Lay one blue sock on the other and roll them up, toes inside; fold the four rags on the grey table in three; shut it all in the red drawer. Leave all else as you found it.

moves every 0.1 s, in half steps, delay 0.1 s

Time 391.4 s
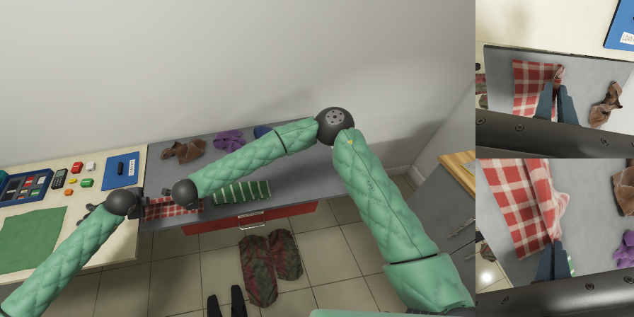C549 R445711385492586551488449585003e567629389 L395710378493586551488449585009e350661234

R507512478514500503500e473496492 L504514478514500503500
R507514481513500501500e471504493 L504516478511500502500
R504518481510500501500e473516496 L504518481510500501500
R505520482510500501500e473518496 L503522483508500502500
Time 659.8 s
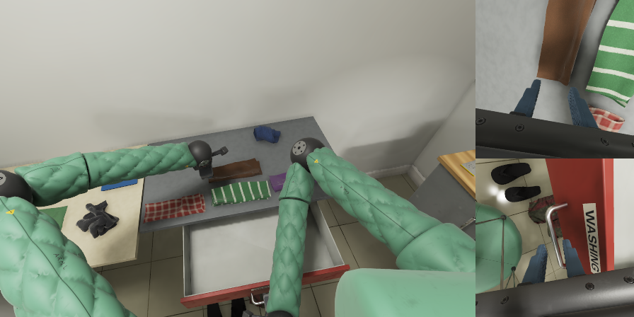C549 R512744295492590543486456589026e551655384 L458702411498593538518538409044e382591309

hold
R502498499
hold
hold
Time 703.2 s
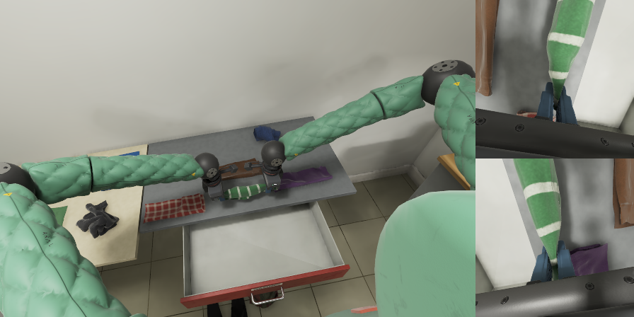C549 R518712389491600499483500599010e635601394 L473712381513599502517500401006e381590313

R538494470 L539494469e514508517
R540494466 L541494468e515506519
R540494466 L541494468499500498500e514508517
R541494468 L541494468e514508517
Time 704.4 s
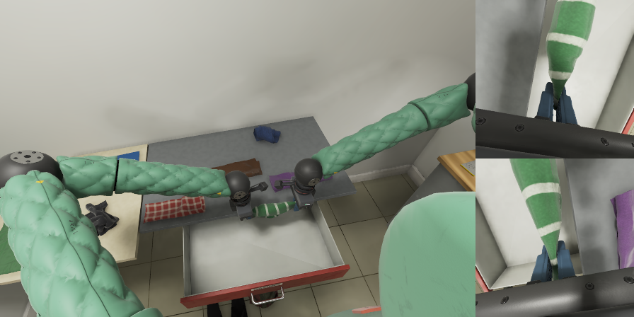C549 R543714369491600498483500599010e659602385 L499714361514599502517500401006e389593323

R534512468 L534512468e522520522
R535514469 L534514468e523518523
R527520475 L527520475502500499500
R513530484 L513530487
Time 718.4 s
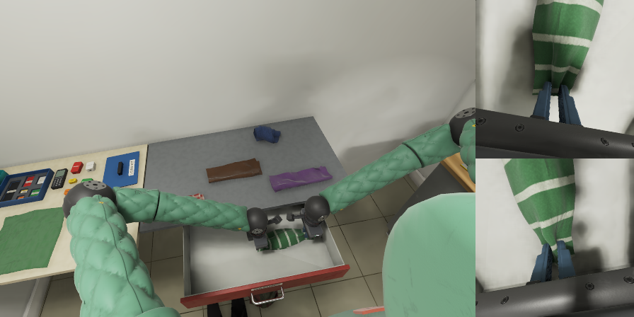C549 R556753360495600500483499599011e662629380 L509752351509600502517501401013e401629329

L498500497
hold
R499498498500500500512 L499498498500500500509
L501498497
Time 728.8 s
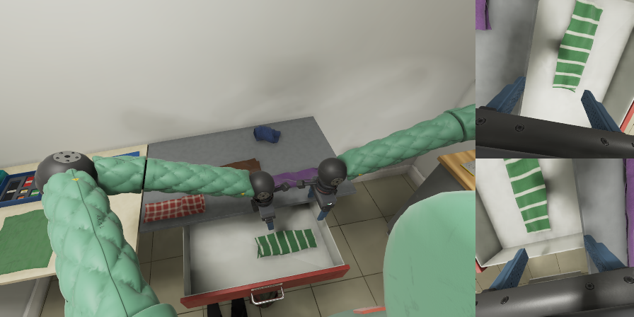C549 R562714371491600498484500599090e681606373 L516714363512599502517500401089e400604332

R520486552e507482496 L523486552
R521484553500500500503 L523486552501500497500
R524486554 L523484552501498497500
R521488553 L523488552502498499503e533500524
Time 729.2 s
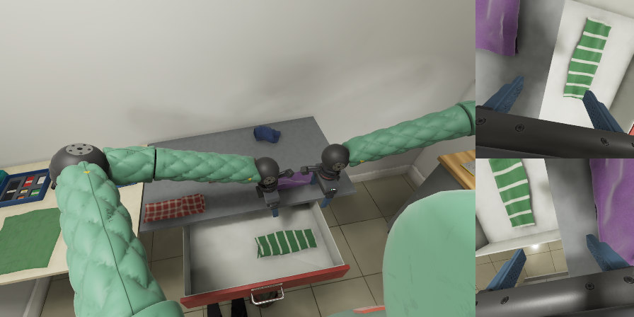C549 R566711383490599498483500598097e685602370 L521711375513599502517500401094e405604337

R516494552500498500500 L517494551
R512500550 L512500547
R509504549e488498511 L509504547
R508504548502500499503e484498513 L509504549
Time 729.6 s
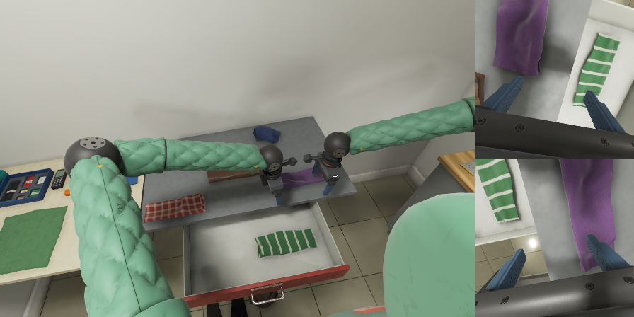C549 R570710396490599498482501598097e686601368 L526710387513599502518500402097e412603341

R508504548e486502512 L511504548502498499500
R509506549500498500500e484504513 L509506547500498500503
R510504551 L511504548
R509504547 L510506544
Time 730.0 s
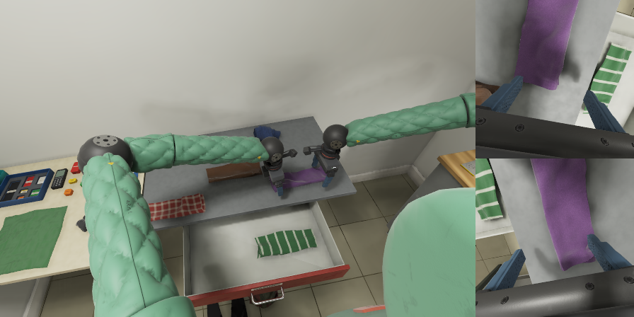C549 R573712407490599498481500598100e685600370 L528712398514599503519500402100e417605345

R505510526 L505510526
R499514506 L500514507502498499500
R498516497 L499516498
R498514497 L498514497
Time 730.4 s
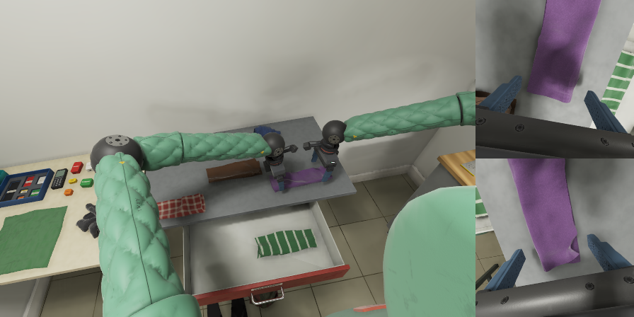C549 R574715414490599497481501598100e683602371 L530715405514599502519500402100e421608346

R499508498 L499510498
L499502498
hold
hold
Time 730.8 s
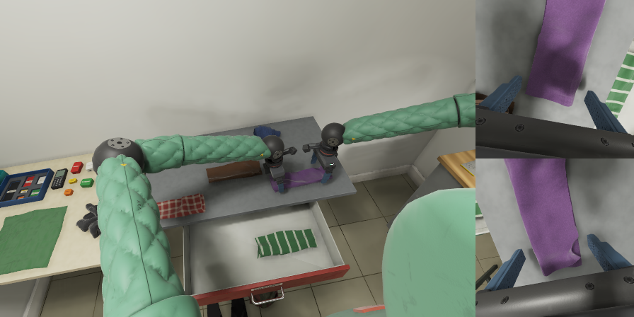C549 R574718414490599498481500598100e682603371 L529717405514599503519500402100e421610347

hold
hold
R499504498 L499504498
R499510498 L499512498
R499512498 L499514498
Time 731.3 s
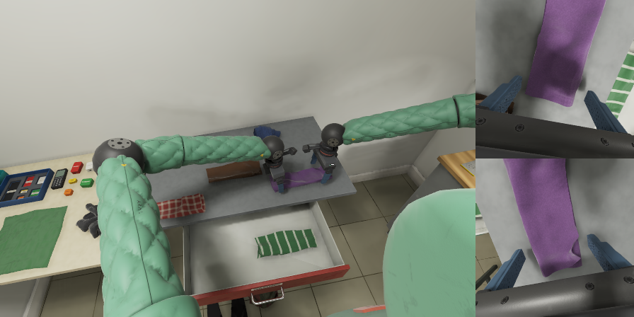C549 R574719414490599498481500598100e682603372 L529718405514599503520500402100e421610347

R499512498503498501500 L498512497
R498512497 L498512497
R499510496 L496512498
L499506498
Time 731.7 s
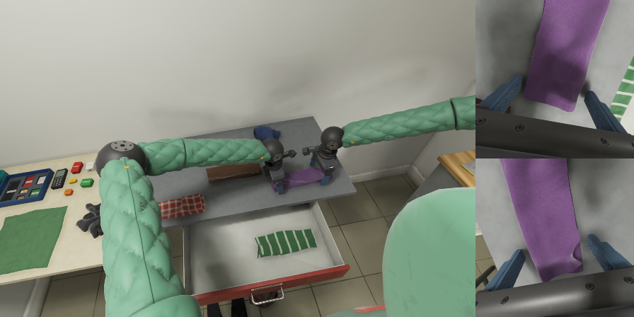C549 R574722414489599499480499598100e682605372 L529722405514599503520500402100e422613347

R499500498 L499500498
hold
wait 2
R498498497 L499498498
R498500497500500500496 L499500498500500500496
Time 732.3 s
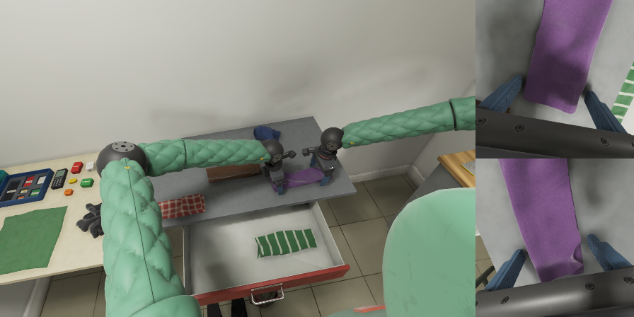C549 R574723414489599499480499598100e681605372 L529723405514599503520500402100e422613347

hold
R499496498500500500496 L499498496501500502496
hold
R501496497500500500496 L499496498500500500496
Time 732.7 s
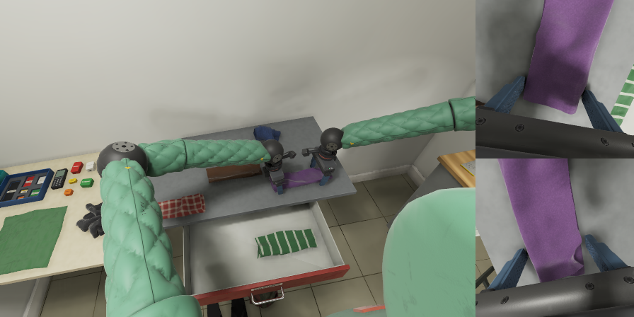C549 R574723414489599498480499598093e681606372 L529723405513599503519500402092e422613347

hold
R499498498500500500496 L499498498500500500496
hold
R499496498502500499496 L501498497500500500496
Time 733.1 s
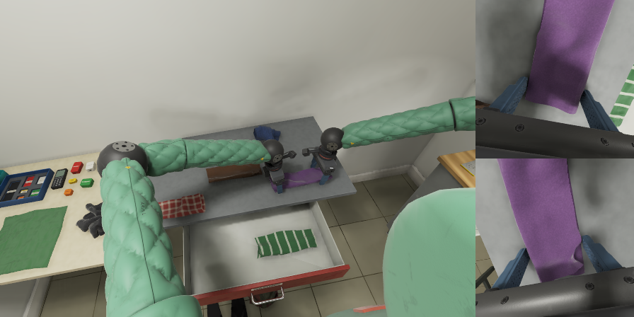C549 R574723414489599498480500598085e681606372 L529723405513599503519500402084e422613347

hold
R498496497500500500496 L501498497500500500496
R498498497
R499500498 L499500498
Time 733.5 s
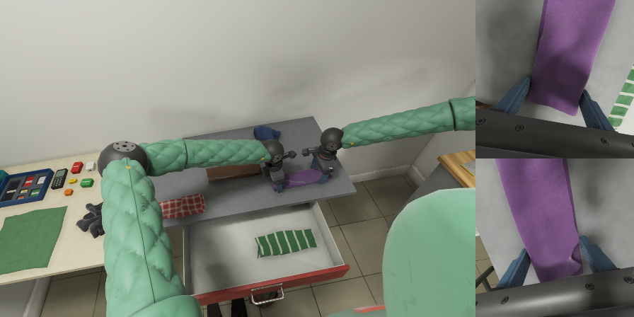C549 R574723414489599499480499598077e681606372 L529723405513599503519500402076e423613347

R501500497
R501500497500500500496 L499500498502500499496
hold
R500500500502500499496 L499500498500500500496
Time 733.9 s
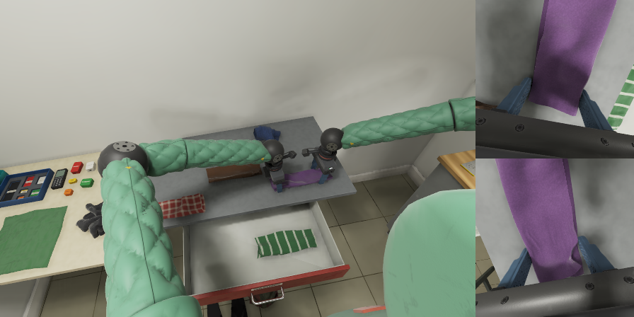C549 R574723414489599498480500598073e681606372 L529723405513599503519500402072e422614347

hold
R499500498500500500496 L499500498500500500496
hold
R499500498500500500496 L499500498502500499496
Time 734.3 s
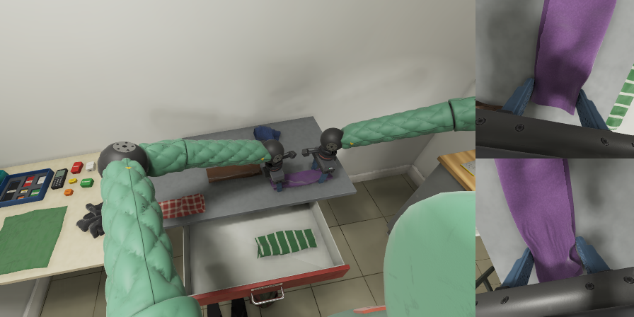C549 R574723414490599498480500598065e681606372 L529723405513599503520500402064e423614347

hold
R499498498500500500496 L499498498500500500496
hold
R499498498500500500496 L499500498500500500497
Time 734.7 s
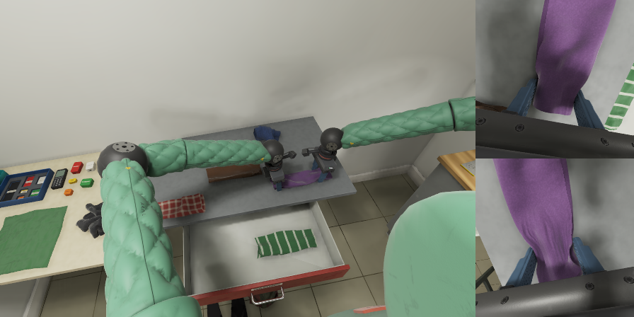C549 R574723414489599498480500598057e681606372 L529723405513599503520500402056e422614347

hold
hold
L498498497
R499500496502500499496 L498498497500500500496
hold
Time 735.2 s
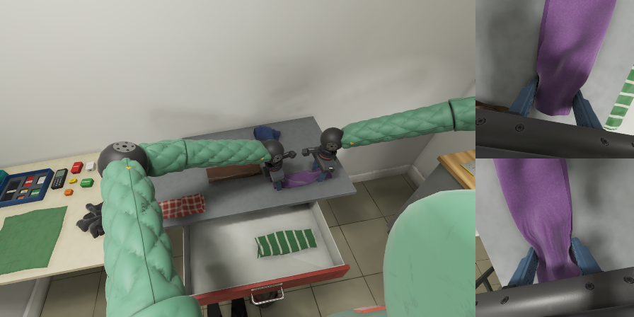C549 R574723414489599498480500598053e681606372 L529723405513599503520500402053e422614347

R498500497500500500496 L501500497500500500496
hold
R499498498500500500496 L499500498500500500496
hold
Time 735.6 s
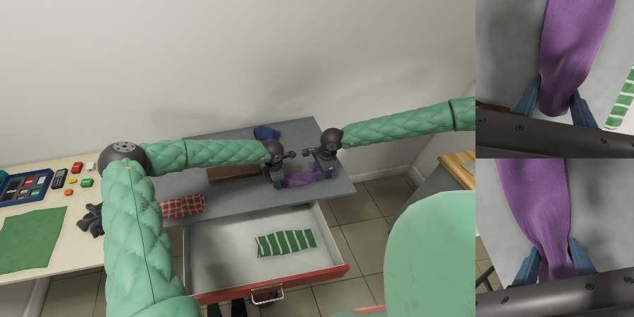C549 R574723414490599498480500598045e681606372 L529723405513599503520500402045e422614347

R499500498500500500496 L501500497502500499496
hold
R499498498500500500496 L499498498500500500496
hold
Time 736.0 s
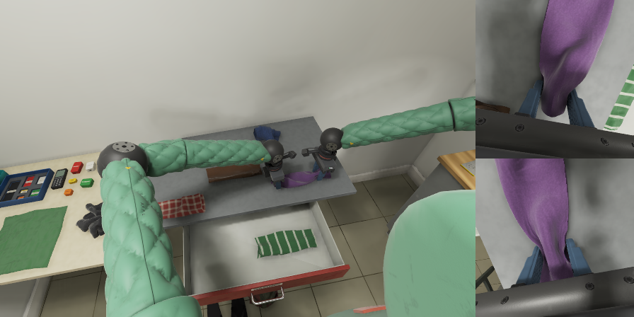C549 R574723414490599498480500598037e681606372 L529723405513599503519500402037e422614347

R499498498500500500497 L499500498500500500496
hold
hold
R499500498 L501498497
R499500498500500500496 L501498497502500499496
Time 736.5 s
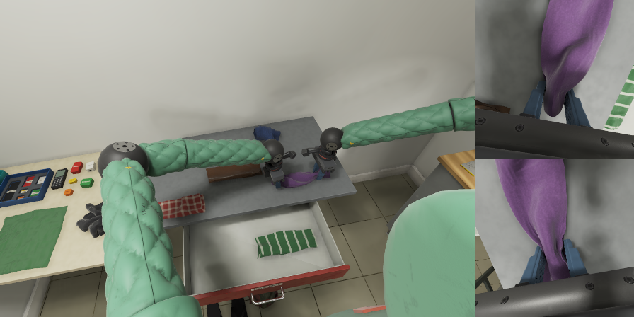C549 R574723414490599498480500598030e681606372 L529723405513599503519500402030e422614347

hold
R499498496500500500496 L498500497500500500496
hold
R498500497500500500496 L499500498500500500496
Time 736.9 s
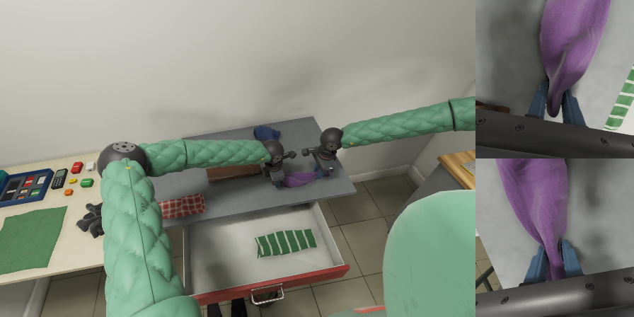C549 R574723414490599498480500598023e681606372 L529723405513599503519500402022e422614347

hold
R499500498500500500496 L499498498500500500496
hold
R499498498500500500496 L499500498502500499496
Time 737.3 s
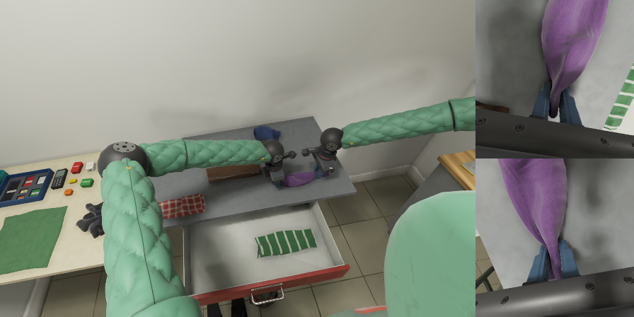C549 R574723414490599498480500598017e681606372 L529723405513599502519500402015e422614347

hold
L499500498500500500497
hold
R499500498500500500496 L499498498500500500497
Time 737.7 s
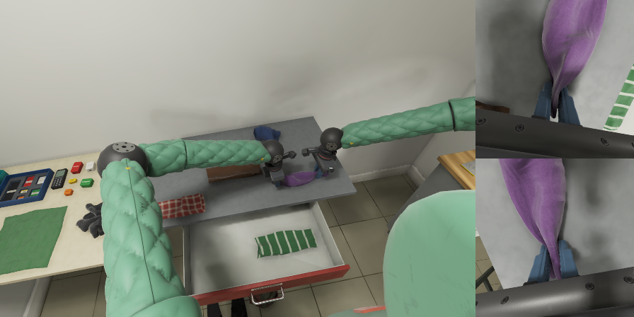C549 R574723414490599498480500598015e681606372 L529723405514599503519500402010e422614347

hold
L498500497500500500497
hold
hold
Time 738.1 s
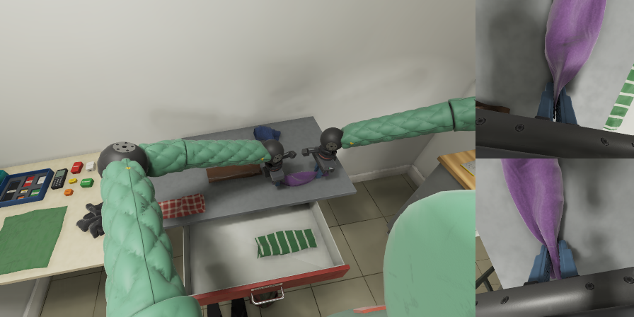C549 R574723414490599498480500598015e681606372 L529723405514599503519500402006e422614347

R501494497 L498496497500500500506
R501490497 L498492497
R499488496 L498488497
R498484497 L498486497
R499478498 L498480497
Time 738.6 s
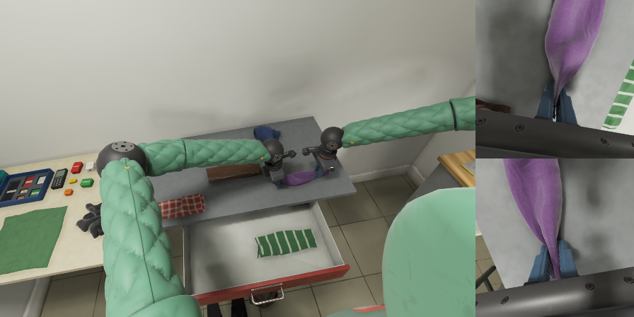C549 R574722414489599498480500598015e682606372 L529722405514599503519500402006e422613347

R501474497 L499474498
R499472496 L499470498
R499470496 L499470498
R499470498 L499470498
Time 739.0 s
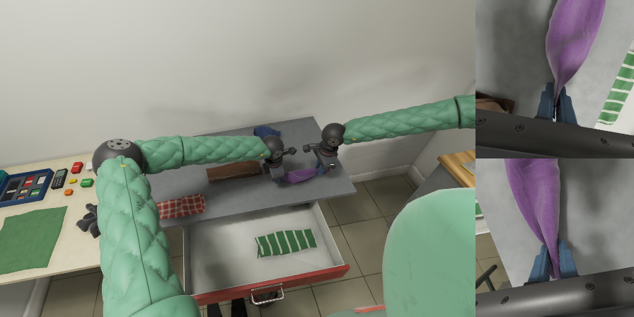C549 R574717414489599498480500598015e683604371 L529717405514599503519500402006e421611346

R499472498 L501472497
R499482498 L501482497
hold
hold
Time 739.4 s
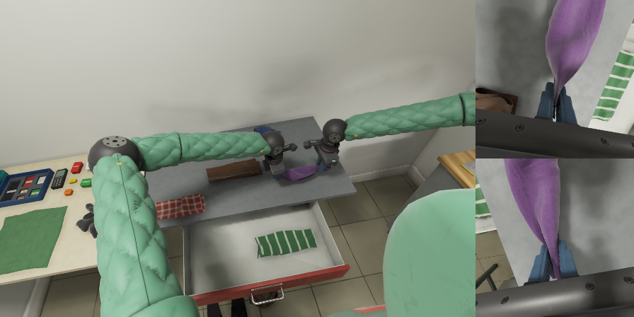C549 R574712414490599498480500598015e684602370 L529712405514599503520500402006e420608346

R496496476e490500507 L496496476
R493494454502502499500e497500502 L493494457500502500500
R492492445e502504499 L493490450
R494492444500502500500e503504498 L492492448500502500500
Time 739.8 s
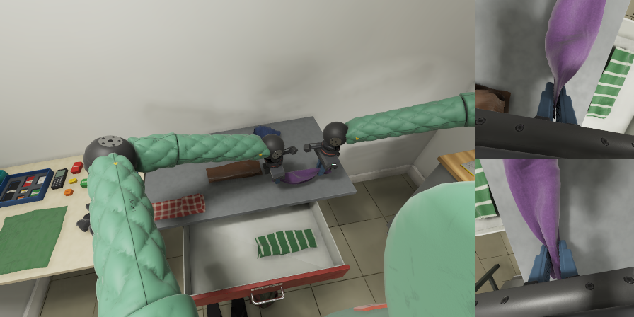C549 R573712408490599499481499598015e685601370 L528712399514599503519500402006e418607345

R493492447 L493492450
R493494447499502498500 L493494450500502500500
R494494448499502498500 L492494452
R492494448498502501500 L491494451498502501500e488496493
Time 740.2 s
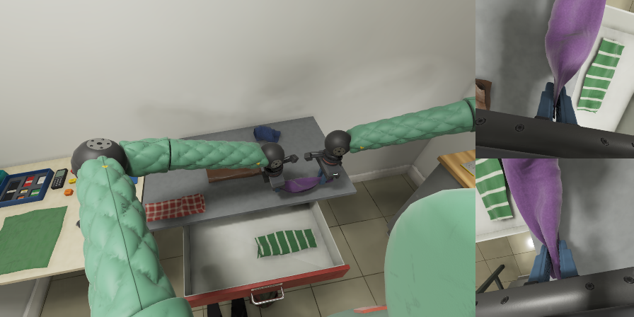C549 R572711396490600499482500598015e687601368 L527711389514599503518501402006e413606342

R486498450 L486500450e487500492
R478504450 L478504450e478504486
R473508448 L474508450
R474508450e474508519 L475508452
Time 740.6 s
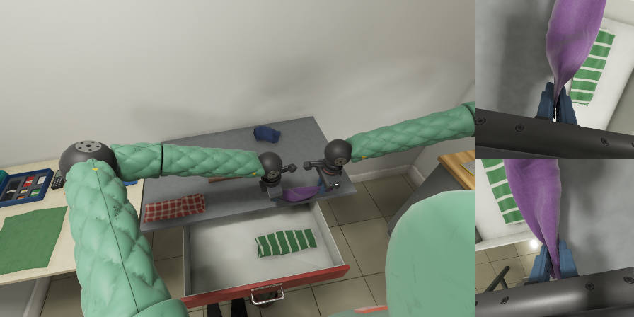C549 R568712386490599498483500599015e687603368 L523711378513599502517500401006e408604339

R475508452 L474508450
R477506451 L476508449
R476508449 L476508449
R477508451 L477506451
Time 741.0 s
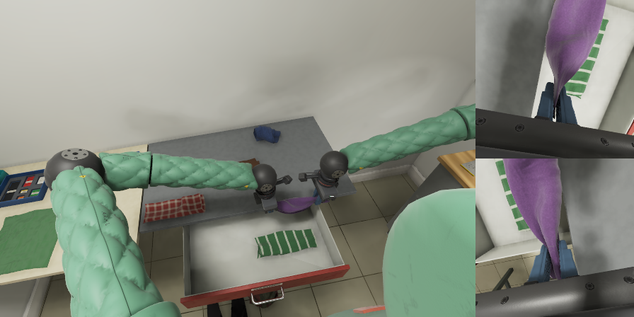C549 R563714375490599498483500599015e683605371 L518714368513599502517500401006e402605334

R475508452 L477508451
R477510451 L477510451
R484516451e471518517 L483516453e484514484
R491524453501500497500 L491526453e489518491
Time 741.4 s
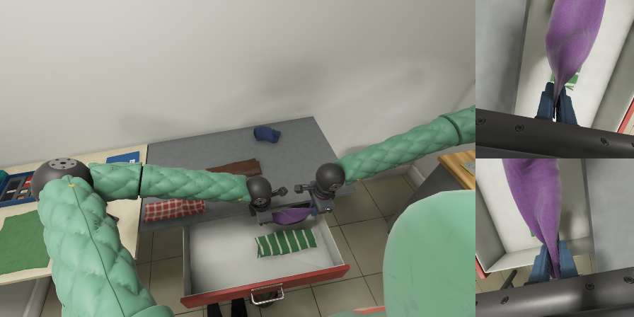C549 R558717365490599498483500599015e678609374 L513716357513599502517500401006e396607329

R494528456 L496530455e497524495
R496530455 L496530455497500499500
R496528455499500498500 L493528454
R496528455 L493528454
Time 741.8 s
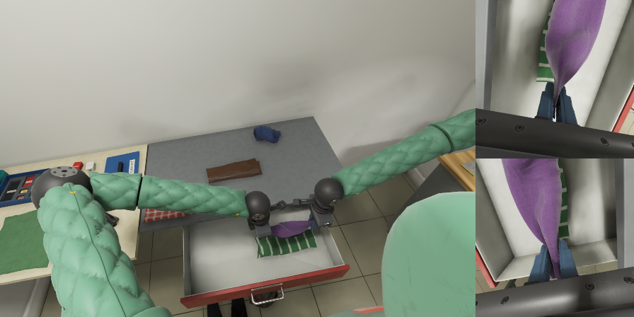C549 R557723355491600498483501599015e674614376 L512723348514599501517499401006e394612327

R496528455 L495530453
R496530455499500498500 L496530457
R498534461e478528507 L499534462e503526498
R500538471e482526505 L502538470497502499500
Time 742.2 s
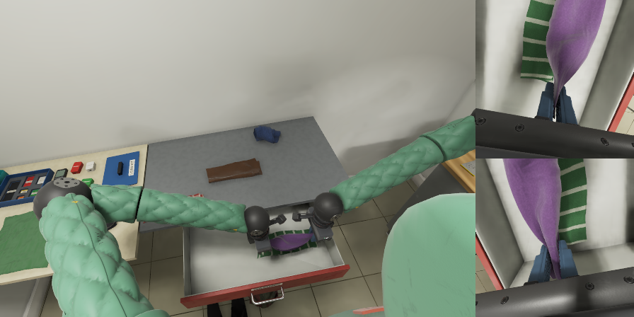C549 R556730346492600497483502599015e671622377 L511730338514599501517499401006e392619324

R503538476498500501500e490526499 L504538473
R505538475e490526499 L504538473
R504538473e487530499 L502538474
R502536474499500498500 L501538476499500498500
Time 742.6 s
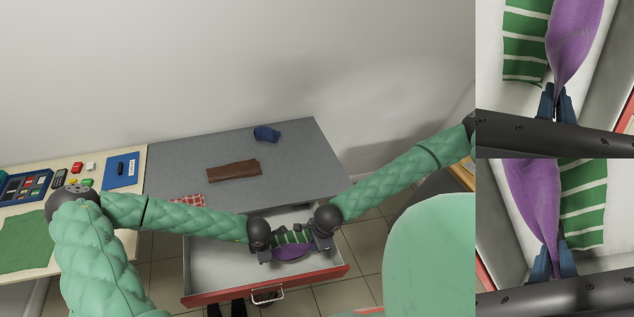C549 R557740340492600496483503599015e668627377 L512739333514599500516497401006e394625324

R502532484 L501532483
R500526493 L500526493
R499524496 L499524496
R501522497 L501522497
